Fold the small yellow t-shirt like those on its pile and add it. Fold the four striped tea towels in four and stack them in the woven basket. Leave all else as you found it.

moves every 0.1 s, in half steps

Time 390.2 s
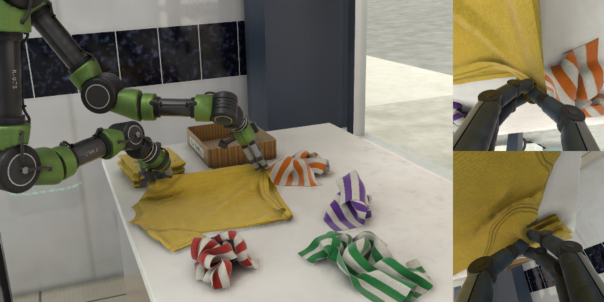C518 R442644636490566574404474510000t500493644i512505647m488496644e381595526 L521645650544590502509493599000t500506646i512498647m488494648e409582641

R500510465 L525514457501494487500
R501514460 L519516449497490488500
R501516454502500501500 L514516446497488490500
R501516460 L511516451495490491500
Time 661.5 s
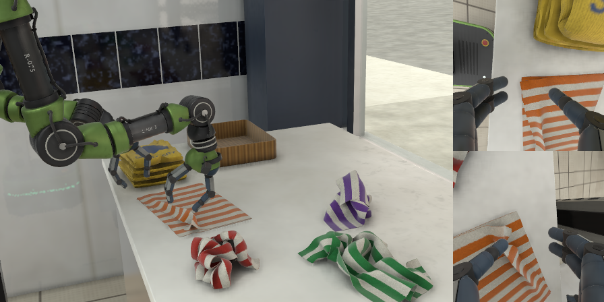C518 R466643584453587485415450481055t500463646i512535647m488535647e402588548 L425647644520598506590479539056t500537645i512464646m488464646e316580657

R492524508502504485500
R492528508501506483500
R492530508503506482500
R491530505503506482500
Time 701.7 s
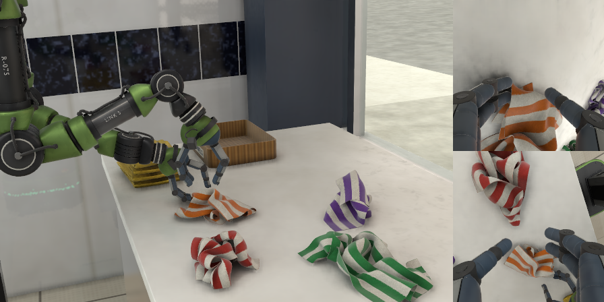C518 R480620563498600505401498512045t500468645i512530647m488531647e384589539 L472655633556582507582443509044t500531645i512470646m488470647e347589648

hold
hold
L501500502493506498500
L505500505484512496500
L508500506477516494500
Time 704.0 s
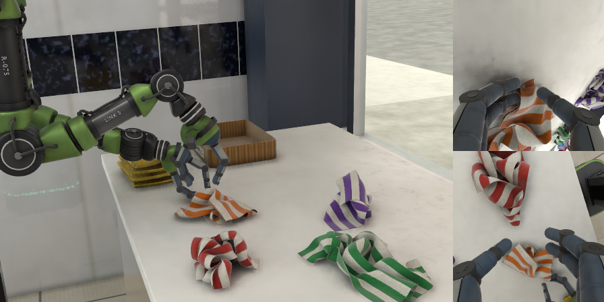C518 R480620563498600505401498512045t500468645i512530647m488531647e384589539 L474655634558580487581443509020t500519645i512482646m488482647e347589646

Lt500496500i500505500m500505500
Lt500496500m500505500
Lt500496500i500505500m500505500
Lt500496500i500505500m500505500
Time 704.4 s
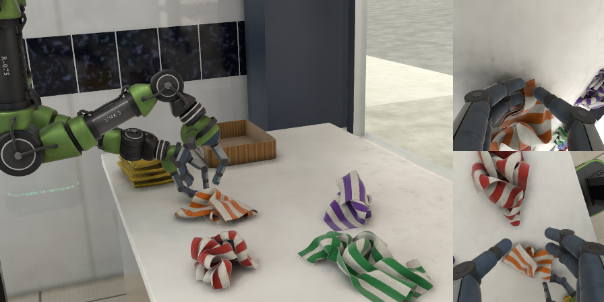C518 R480620563498600505401498512045t500468645i512530647m488531647e384589539 L474655634558580487581443509011t500515645i512487646m488487647e347589646

Lt500496500i500505500m500505500
Lt500496500i500505500m500505500
Lt500495500i500505500m500505500
Lt500495500i500505500m500506500
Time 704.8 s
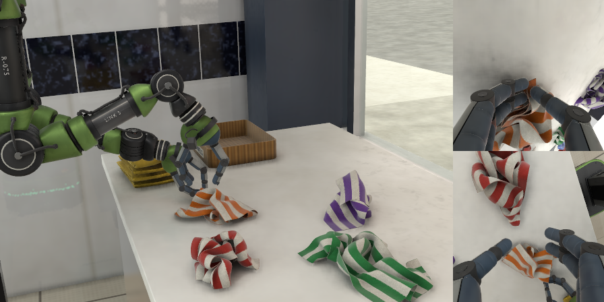C518 R480620563498600505401498512045t500468645i512530647m488531647e384589539 L474655634558580487581443509001t500510645i512492647m488492647e347589646

Lt500495500i500505500m500506500
Lt500495500i500505500m500507499
Lt500494500i500505500
Lt500493499
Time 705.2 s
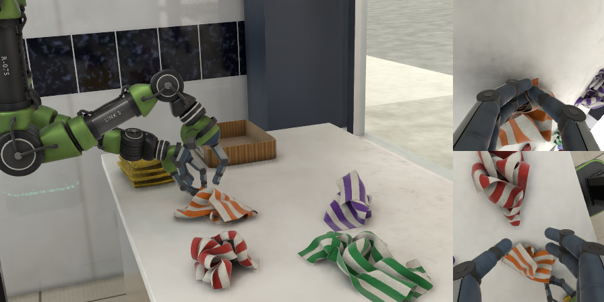C518 R480620563498600505401498512045t500468645i512530647m488531647e384589539 L474655634558580487581443509000t500508647i512497647m488495648e347589646

Lt500490496i500506497m500510496
Lt500481490i500514493m500518492
Lt500474484i500520489m500524487
Lt500474484i500519489m500524487
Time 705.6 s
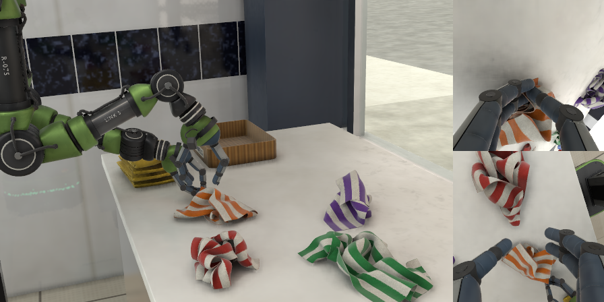C518 R480620563498600505401498512045t500468646i512530647m488531647e384589539 L474655634558580487581442509000t500504646i512500646m488496648e347589646

hold
L498500499t500477485i500517490
L499500496
hold
hold
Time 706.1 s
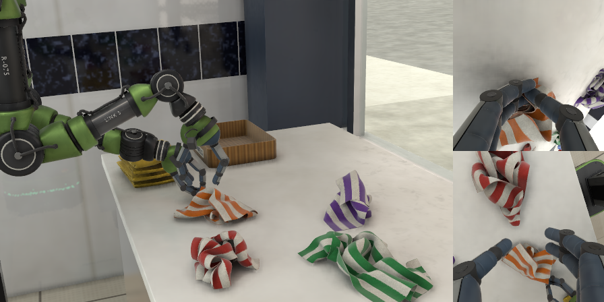C518 R480620563498600505401498512045t500468645i512530647m488531647e384589539 L474655634558580487581442509000t500503645i512501646m488496648e347589646

hold
L497500497
hold
L497500497
L495502497
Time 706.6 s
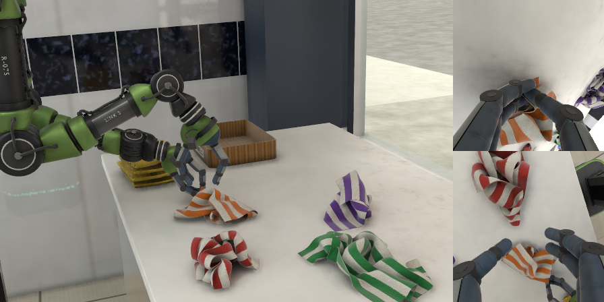C518 R480620563498600505401498512045t500468646i512530647m488531647e384589539 L474655633558580487581442509000t500503645i512501646m488496648e347589646

hold
L493504498
L491502498
L491504498500500500500
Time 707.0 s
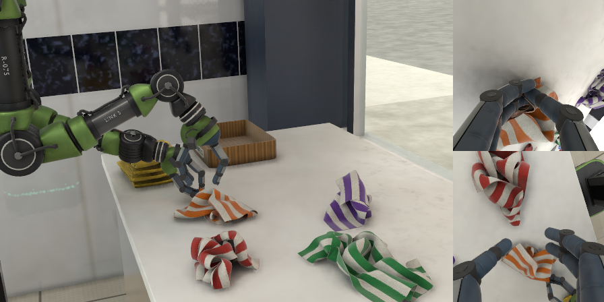C518 R480620563498600505401498512045t500468646i512530647m488531647e384589539 L473656633558580487581443509000t500503645i512501646m488496648e347589647

L492502500
hold
hold
hold
hold
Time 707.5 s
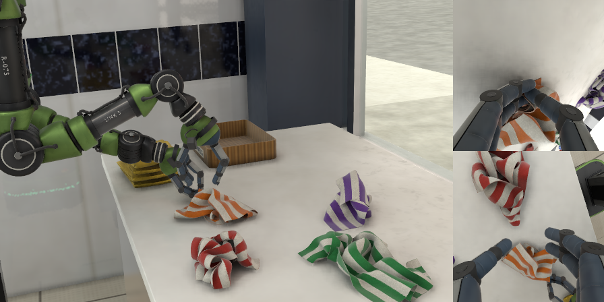C518 R480620563498600505401498512045t500468646i512530647m488531647e384589539 L472656633558580488581443509000t500503645i512501646m488496648e346589647

hold
hold
L498496501500498500500
L498494501502498501500
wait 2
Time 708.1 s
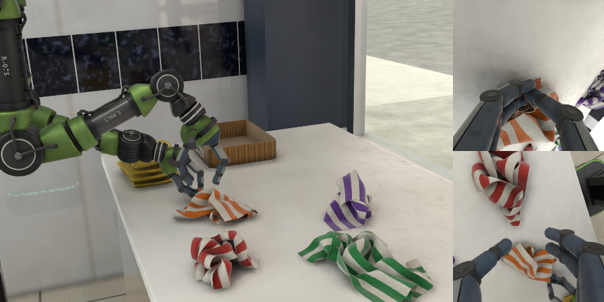C518 R480620563498600505401498512045t500468646i512530647m488531647e384589539 L472656633558581488581443509000t500503645i512501646m488496648e346589647

L498498499
hold
hold
hold
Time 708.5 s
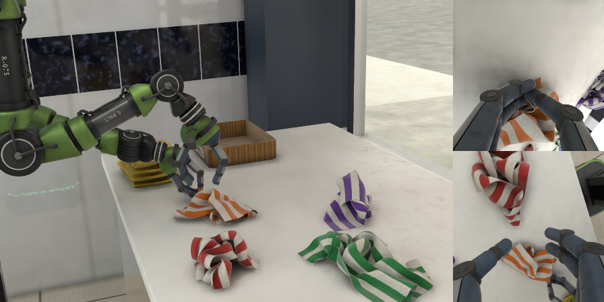C518 R480620563498600505401498512045t500468645i512530647m488531647e384589539 L472656633558581489582443509000t500503645i512501646m488496648e346589647

hold
hold
L498494501502494501500
L498490501506488500500
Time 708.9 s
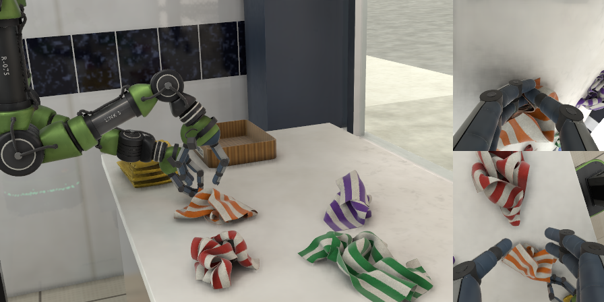C518 R480620563498600505401498512045t500468646i512530647m488531647e384589539 L472655633558581490581443510000t500503645i512501646m488496648e346589647

L498488499511484501500
L496488499511484501500
L496486499513482501500
L496486499513482501500
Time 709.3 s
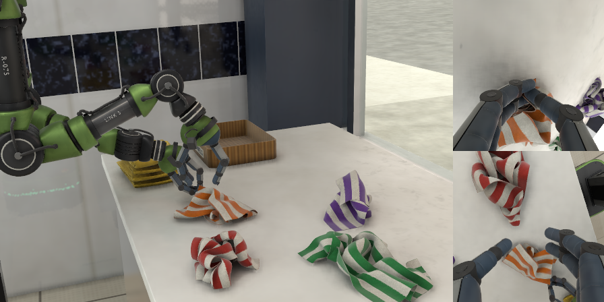C518 R480620563498600505401498512045t500468645i512530647m488531647e384589539 L472654633558581500581443514000t500503645i512501646m488496648e346589648

L496484499511482501500
L496482501511482501500
L495478504509482504500t500478486
L493474506508482506500
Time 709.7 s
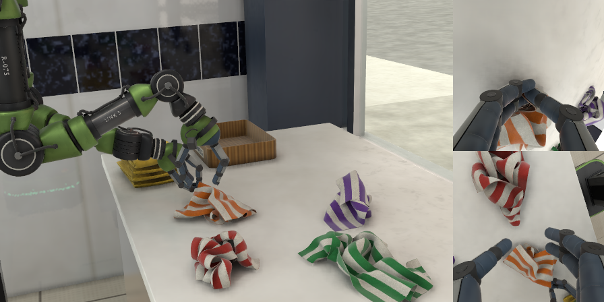C518 R480620563498600505401498512045t500468646i512530647m488531647e384589539 L472651634557582510580442519000t500503645i512501646m488496648e347589648

L491472507505482509500
L490470507505482511500
L491468507505482511500
L490470507505482511500
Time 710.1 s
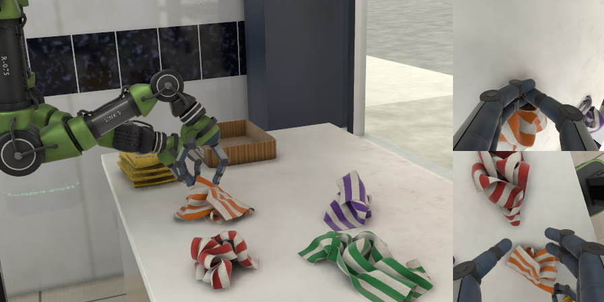C518 R480620563498600505401498512045t500468645i512530647m488531647e384589539 L470646635551584518580446525000t500503644i512501646m488496648e348589648

L491468507501484512500
L490466507499486513500
L490464509496490514500
L488462510492494517500
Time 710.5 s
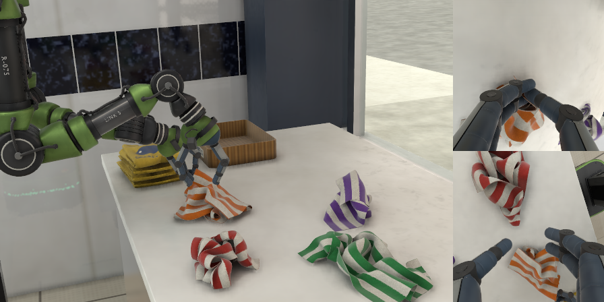C518 R480620563498600505401498512045t500468645i512530647m488531647e384589539 L469641637544588521582452531000t500502644i512501646m488496648e349589648

L489462512490498517500
L489460512488498518500
L491460513488500518500
L489456513488498518500
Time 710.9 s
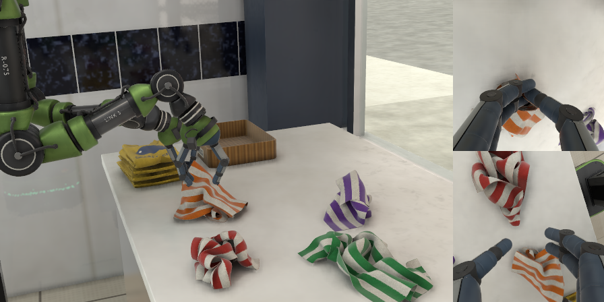C518 R480620563498600505401498512045t500468645i512530647m488531647e384589539 L467636638535592516586462535000t500502644i512501646m488496648e349589647

L488448516488500518500
L485438515491500519500
L484430517491500519500
L483426515491500519500
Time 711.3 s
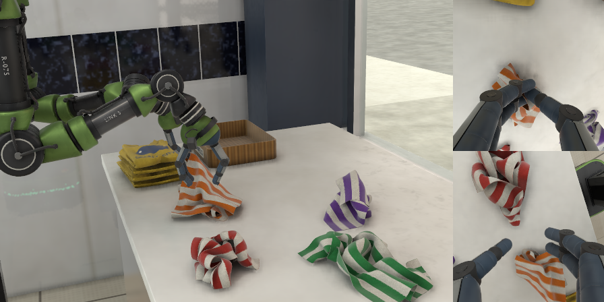C518 R480620563498600505401498512045t500468645i512530647m488531647e384589539 L465627641525596511589472537000t500503644i512501646m488496648e351589647

L484424517491500519500
L485426515493500519500
L487446512494500514500
L491468507
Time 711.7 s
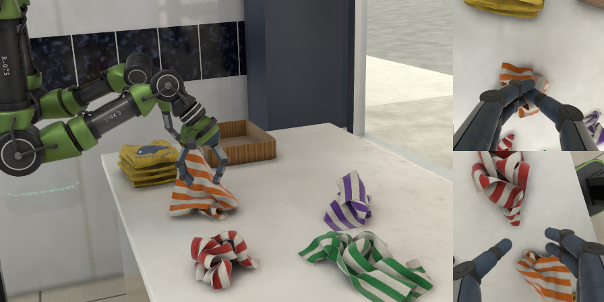C518 R480620563498600505401498512045t500468646i512530647m488531647e384589539 L463616643517598507591482538000t500503644i512501646m488497648e356589646

hold
hold
hold
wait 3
R496500501499502498500t500499500i500501500m500501500 L500496500
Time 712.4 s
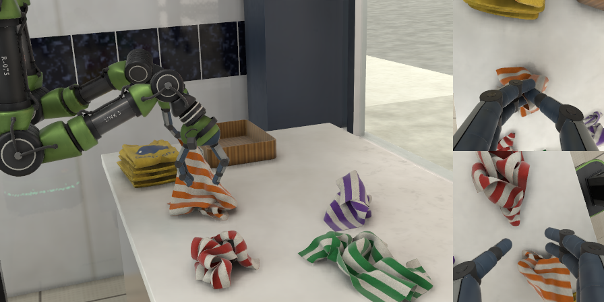C518 R480620563498600505401498512045t500468645i512530647m488531647e384589539 L463616643516599506591483538000t500503644i512501646m488497648e357589645

R487500512502508493500t500491500i500509500m500509500 L504478499501500498500
R476502525504516486500t500483500i500517500m500517500 L507456496503502495500
R468504534507524479500t500484500i500516500m500516500 L511438495502502493500
R463506539508528477500 L512430492502502491500
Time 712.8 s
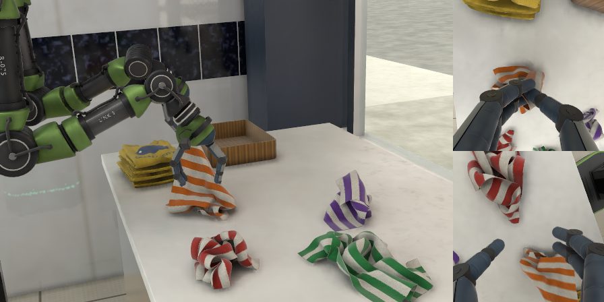C518 R478621566504600506402503518071t500455646i512543647m488544647e380589537 L464611643517598507591481537000t500503644i512501646m488497648e358589645

R462508542508528477500 L515428494502500491500
R462508542510528476500 L513428494502500491500
R464508541510528476500 L515426494502500491500
R464508541510528476500 L515428494502500491500
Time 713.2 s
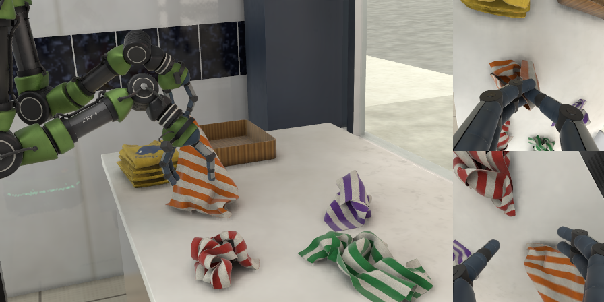C518 R473622573518598509407514534080t500451646i512548647m488548647e373588531 L467600642522597508590477537000t500503644i512501646m488497648e363589644

R464508541510528476500 L516428491504500491500
R464510543512528478500 L516428491504500491500
R466510543515526479500 L518428489504500491500
R467512545517526481500 L521428488503500489500
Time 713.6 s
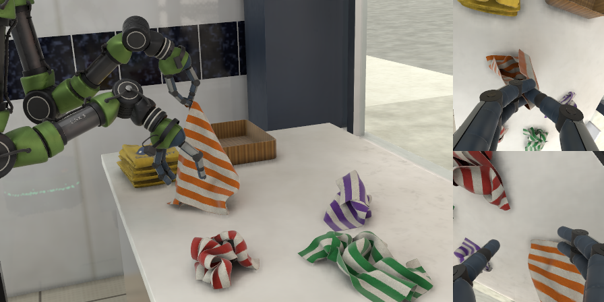C518 R468624579531594511415522548080t500451646i512548647m488548647e372586525 L470588641527596509589471537000t500502644i512501646m488497648e369588643

R469512544520524482500 L521430488503500489500
R469514546520524482500 L523428487503500489500
R469514546520524482500 L523428485503500489500
R467514547520524482500 L523430485503500489500
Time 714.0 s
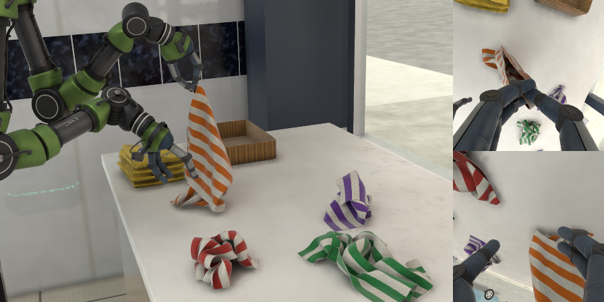C518 R463626586542589515425525561080t500451646i512548647m488548647e374586521 L474578639533594511587466536000t500502644i512501646m488497648e376587641

R467514545520524482500 L523430487505500488500
R467514545520522482500 L521430488505500488500
R469514544520522482500 L521430488503500489500
R471514544518522484500 L520432488503500489500
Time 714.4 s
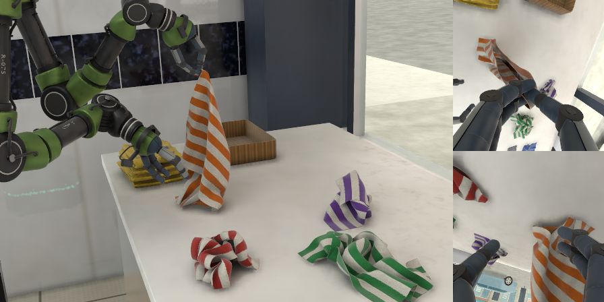C518 R459628593553583518436525573080t500451646i512548647m488548647e378586520 L478567637538591513584460535000t500502644i512501646m488497648e383585638

R478510533513516488500 L514448490
R486506518509510493500 L507470494
R492502508
hold
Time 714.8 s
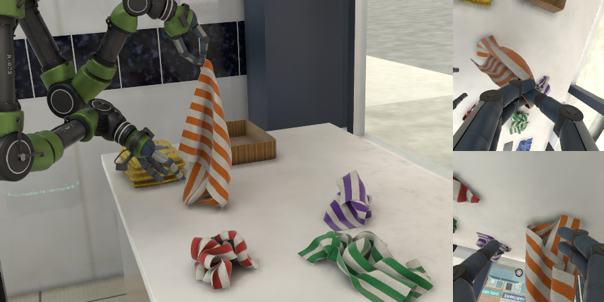C518 R457629597559579519443523579080t500451646i512548647m488548647e381587521 L480561635541590514583457535000t500502644i512501646m488497648e388583636

hold
hold
hold
hold
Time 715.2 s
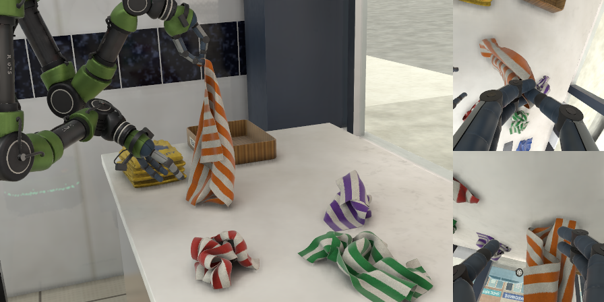C518 R457629598559579519443523579080t500451646i512548647m488548647e381587521 L480561635541590514583457535000t500502644i512501646m488497648e388583636

hold
hold
hold
hold
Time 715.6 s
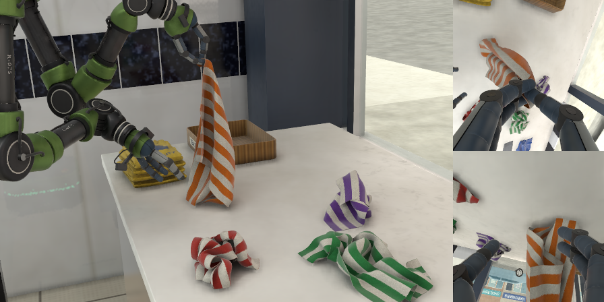C518 R457629598559579519443523579080t500451646i512548647m488548647e381587521 L480561635541590514583457535000t500502644i512501646m488497648e388583636

hold
hold
hold
hold
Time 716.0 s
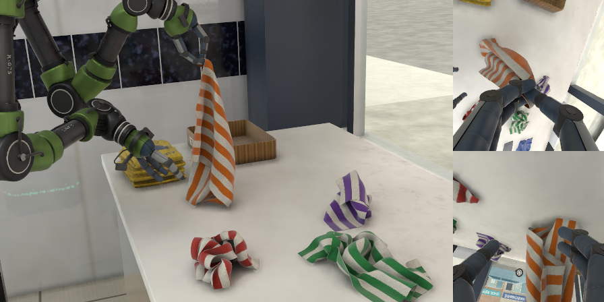C518 R457629598559579519443523579080t500451646i512548647m488548647e381587521 L480561635541590514583457535000t500502644i512501646m488497648e388583636

hold
hold
hold
hold
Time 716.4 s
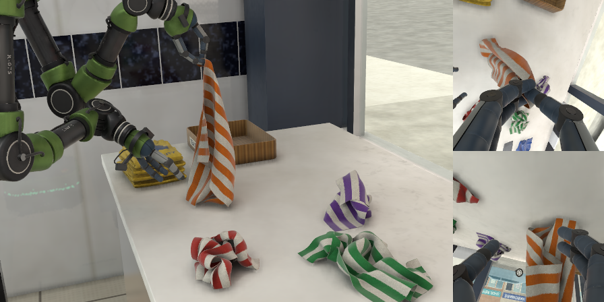C518 R457629598559579519443523579080t500451646i512548647m488548647e381587521 L480561635541590514583457535000t500502644i512501646m488497648e388583636

hold
hold
hold
hold
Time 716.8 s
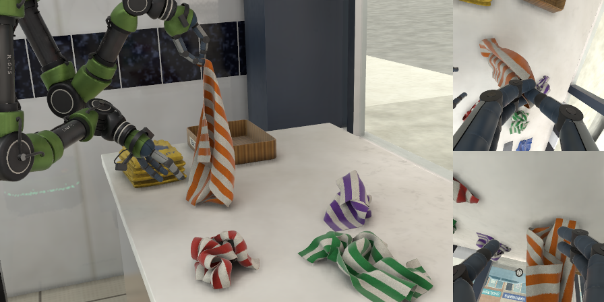C518 R457629598559579519443523579080t500451646i512548647m488548647e381587521 L480561635541590514583457535000t500502644i512501646m488497648e388583636

hold
hold
hold
hold
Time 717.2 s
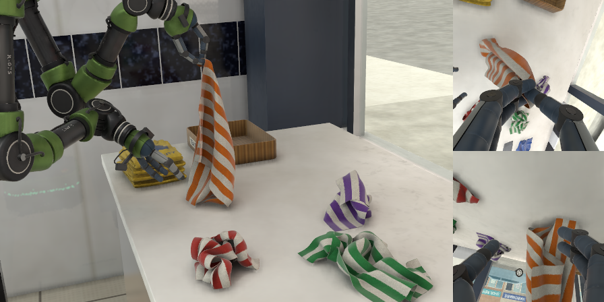C518 R457629598559579519443523579080t500451646i512548647m488548647e381587521 L480561635541590514583457535000t500502644i512501646m488497648e388583636

hold
hold
hold
hold
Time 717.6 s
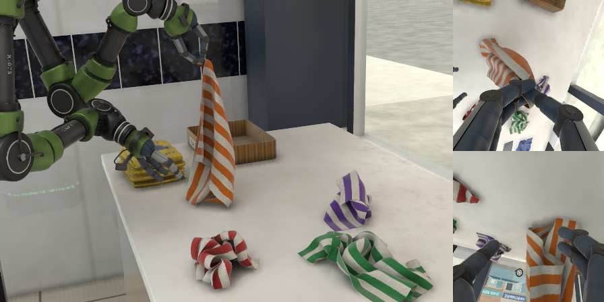C518 R457629598559579519443523579080t500451646i512548647m488548647e381587521 L480561635541590514583457535000t500502644i512501646m488497648e388583636

hold
hold
hold
hold
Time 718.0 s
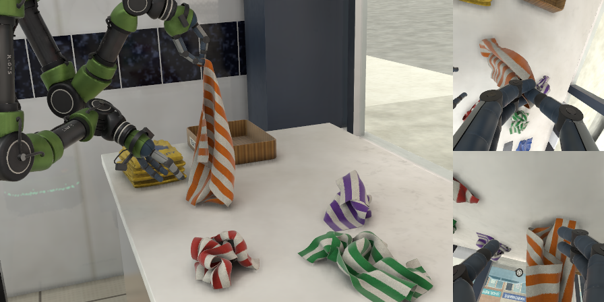C518 R457629598559579519443523579080t500451646i512548647m488548647e381587521 L480561635541590514583457535000t500502644i512501646m488497648e388583636

hold
R507494496508492500500
R514490492514486498500
R521484488520480498500
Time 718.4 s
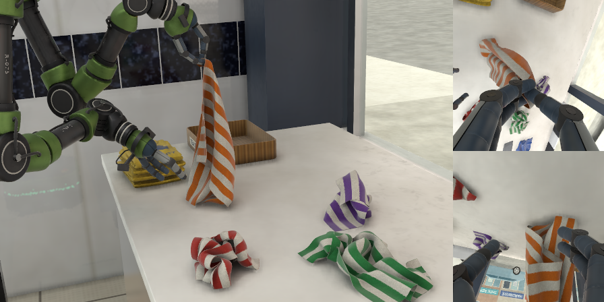C518 R458629597558578525440520577080t500451646i512548647m488548647e380587519 L480561635541590514583457535000t500502644i512501646m488497648e388583636

R523482485524478497500
R523480485526476497500
R523482485526476497500
R523482487526476497500
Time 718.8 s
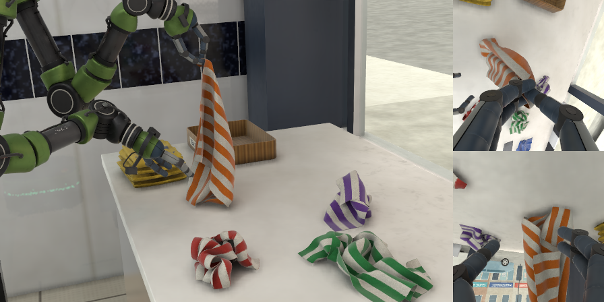C518 R462626595554573542430511571080t500451646i512548647m488548647e372584514 L480561635541590514583457535000t500502644i512501646m488497648e388583636

R523482487526478497500
R525482487526478497500
R524480489526478497500
R524480495524476495500
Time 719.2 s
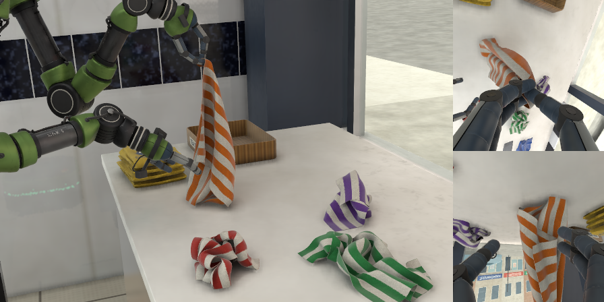C518 R466623594548566558422502563080t500451646i512548647m488548647e362582515 L480561635541590514583457535000t500502644i512501646m488497648e388583636

R524478506521474494500
R525478516517472493500
R525476524515470494500
R525476528513470494500
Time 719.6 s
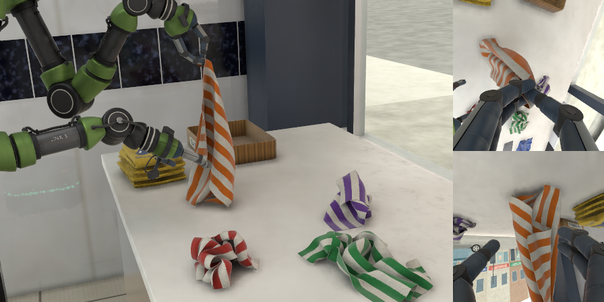C518 R470620597540558571413499550080t500451646i512548647m488548647e358582521 L480561635541590514583457535000t500502644i512501646m488497648e388583636

R525476528512468492500
R525476528512468492500
R525478528514468492500
R525478530515470494500
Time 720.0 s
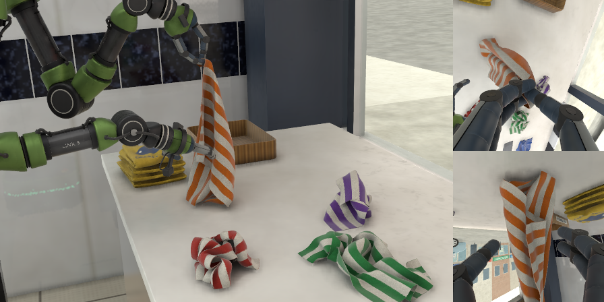C518 R474617601529552580406499535080t500451646i512548647m488548647e361584528 L480561635541590514583457535000t500502644i512501646m488497648e388583636

R523478531513470494500
R517482522509478495500
hold
R502494506
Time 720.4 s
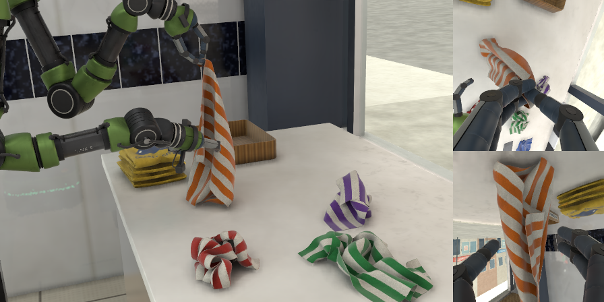C518 R476614605521548586403499524080t500451646i512548647m488548647e366586532 L480561635541590514583457535000t500502644i512501646m488497648e388583636

hold
hold
hold
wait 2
R499506511502498499500t500505500i500495500m500495500
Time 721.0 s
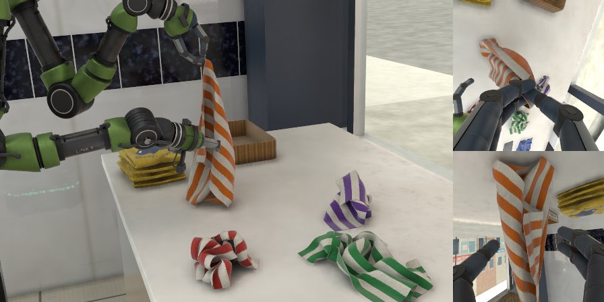C518 R476614605520547586403500523080t500451646i512548647m488548647e366586532 L480561635541590514583457535000t500502644i512501646m488497648e388583636

R500514521504498499500
R500520531t500505500m500495500
R502522535505498496500t500505500i500495500m500495500
R500524535506496498500t500505500i500495500m500495500
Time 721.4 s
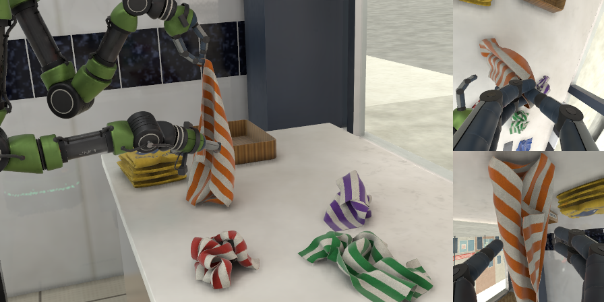C518 R477617609520546587403500522069t500456646i512543647m488543647e368587532 L480561635541590514583457535000t500502644i512501646m488497648e388583636

R500524535506496498500t500505500i500495500m500495500
R500524535506496498500t500505500i500495500m500495500
R502522535t500505500i500495500m500495500
R501516525t500505500i500495500m500495500
